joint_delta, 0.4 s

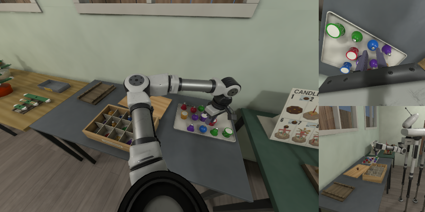R joints -24 103 89 110 77 87 63, 631 -242 114, -1 1 -100, -52 86 2, 23. Torso joints 628. Base. Camera 252 6 583, 71 5 -70, 8 -100 0

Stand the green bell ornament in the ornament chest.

R597484533436525482470503 B500500500
